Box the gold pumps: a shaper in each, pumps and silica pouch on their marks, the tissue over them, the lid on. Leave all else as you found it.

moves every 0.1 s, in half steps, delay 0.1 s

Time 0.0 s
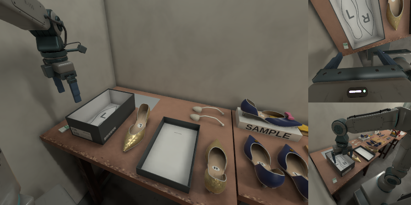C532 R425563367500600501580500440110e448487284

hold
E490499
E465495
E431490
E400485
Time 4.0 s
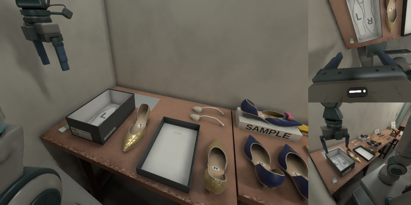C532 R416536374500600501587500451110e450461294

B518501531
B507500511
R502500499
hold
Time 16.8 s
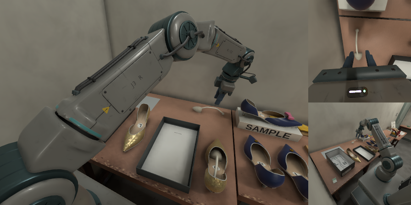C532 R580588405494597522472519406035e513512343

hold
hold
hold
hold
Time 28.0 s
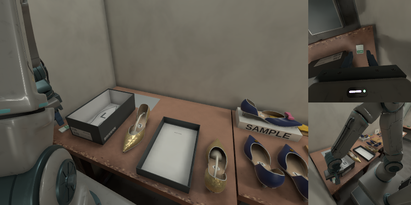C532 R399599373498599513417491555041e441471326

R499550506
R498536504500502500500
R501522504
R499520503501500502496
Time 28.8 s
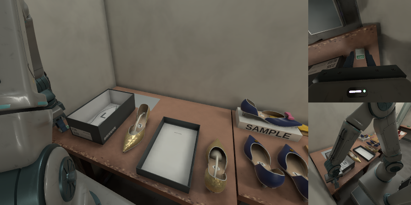C532 R399608374502599513418494556034e434477333

hold
R498514501503500508496
R497514502
R497514502503500508496
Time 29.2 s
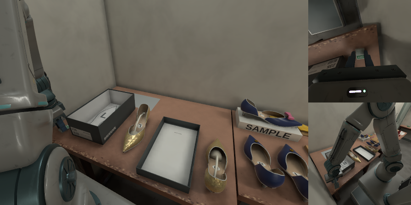C532 R399608374502599513418495556026e434477333

hold
R498514501501500509496
hold
R499514503503500508496
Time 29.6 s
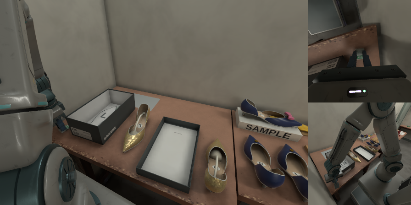C532 R399608374502599513418494556018e434477333

hold
R497514502502500506497
hold
R498514501500500507497
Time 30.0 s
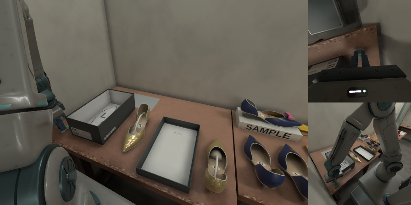C532 R399608374502599513418494556011e434477333

hold
R498514501503500508497
hold
hold
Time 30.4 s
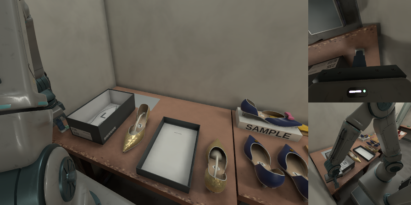C532 R399608374502599513417494556000e434477333

hold
R497494499
R498472497502500506540e518482476
R501452494503500508540e525472462
R501436490502500506536
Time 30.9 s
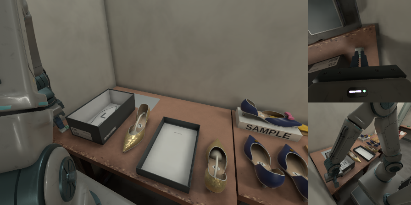C532 R399602373500599513418492556037e437474329

R500442493
R499458496
R501476497
R501488497
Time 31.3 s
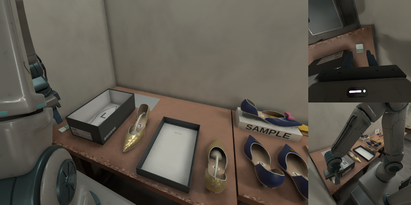C532 R399593372499599514418491556042e441470322

R500496500
hold
R500500500
hold
R500504500
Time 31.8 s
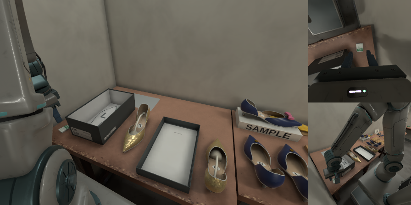C532 R399592372499599514418491556042e442469322

R499522503
R499544506
R498560508
R499564510
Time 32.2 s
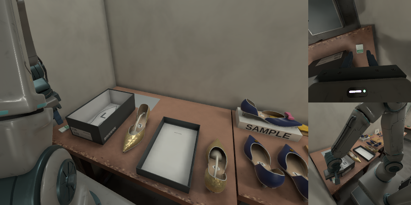C532 R399598373499599514418491556042e439473328

R500552507
R501538504
R499522503
R498520501500500500496
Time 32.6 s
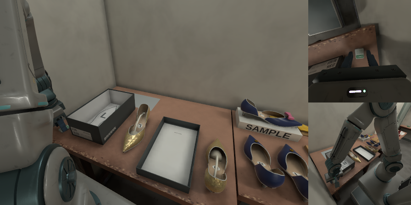C532 R399607374499599514418492556042e435476332

R498518501
R498516501502500506496
R498516501
R498516501502500506496
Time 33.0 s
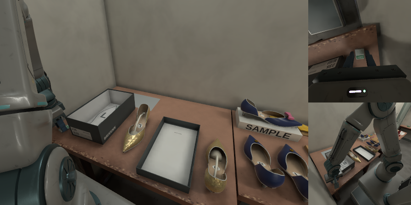C532 R399608374501599513417494556034e434477333

hold
R498514501503500508496
hold
R497514502503500508496
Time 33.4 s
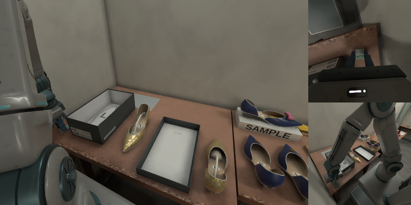C532 R399608374502599513418494556026e434477333

hold
R497514502502500506496
R498514501
R498514501501500509496
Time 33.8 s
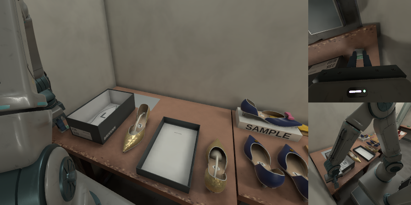C532 R399608374502599513418495556018e434477333

hold
R498514501503500508496
hold
R497514502502500506497
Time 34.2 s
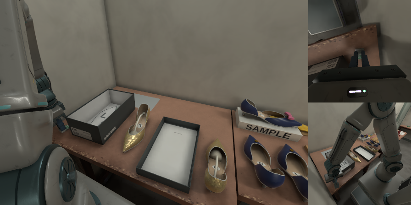C532 R399608374502599513418494556010e434477333

hold
R497514502503500508497
hold
hold
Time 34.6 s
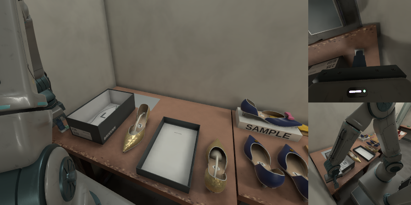C532 R399608374502599513418494556000e434477333

hold
hold
R499486498
R499464496501500502540
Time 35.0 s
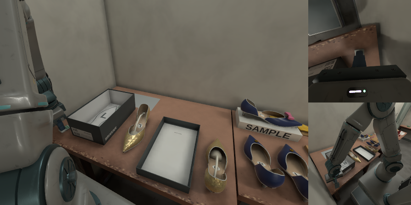C532 R399609374499599513418492556000e434477333

R502442492500500500540
R501436490500500500539
R500444493
R501458494
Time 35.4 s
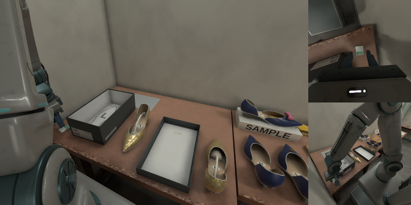C532 R399599373499599514418492556041e439472327

R501476497
R500490500
R500496500
hold
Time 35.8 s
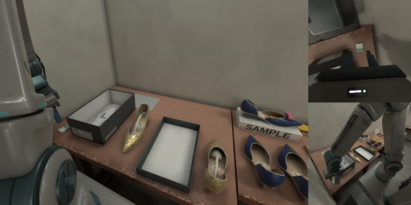C532 R399592372499599514418492556041e442470322

hold
hold
R499524503
R499546503
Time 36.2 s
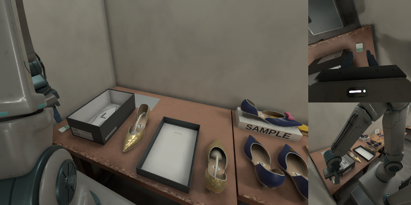C532 R399594372499599514418491556041e441470323

R499562506
R500562507
R500552507
R499538506
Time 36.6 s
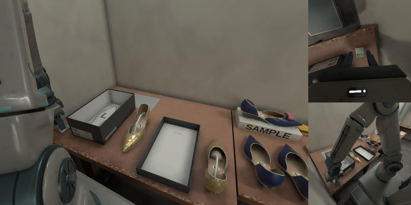C532 R399606374499599513418492556041e436476332

R499522503
R500512500
hold
hold
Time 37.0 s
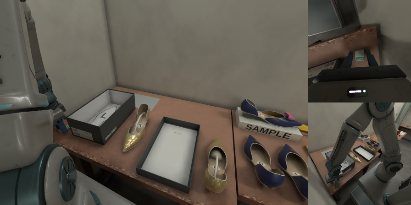C532 R398610374499599514418492556041e434478334

R501500502500500500496
hold
R500500500500500500496
hold
